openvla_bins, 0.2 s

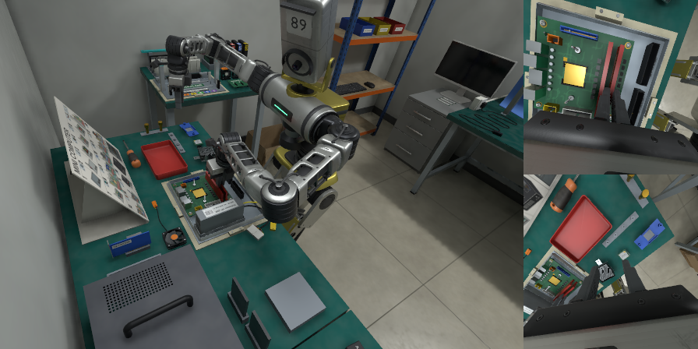R -314 -276 1123, -13 75 65, -3 -65 76, 41. L -149 29 1049, -25 61 76, 84 -26 48, 5. Base. Camera 777, 13 -75 -64

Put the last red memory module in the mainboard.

128 128 128 128 128 128 95 128 128 128 128 128 128 16 128 128 128
